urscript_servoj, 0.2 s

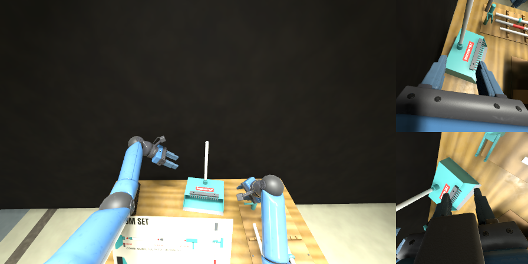R joints 7 11 116 15 -100 55, 565 -217 219, 47 20 -86, -70 -52 -50, 44. L joints 8 52 46 52 -97 95, 716 125 268, 6 -78 -62, -100 -9 1, 56. Torso joints 488. Base. Head 0 34. Camera 119 0 877, 82 0 -57, 0 -100 0
servoj([0.1189, 0.1984, 2.0238, 0.2579, -1.7420, 0.9521]) # right
rq_move(135) # right
servoj([0.1358, 0.9008, 0.8056, 0.9145, -1.6959, 1.6526]) # left
rq_move(104) # left
set_torso([0.488])
set_base([0.000, 0.000, 0.0000])
set_head([0.0019, 0.6010])

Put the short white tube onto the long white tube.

servoj([0.1755, 0.0527, 2.0578, 0.2184, -1.6435, 0.5034]) # right
servoj([0.1357, 0.9003, 0.8069, 0.9142, -1.6960, 1.6530]) # left
set_base([0.000, 0.000, 0.0001])
set_head([0.0045, 0.6019])
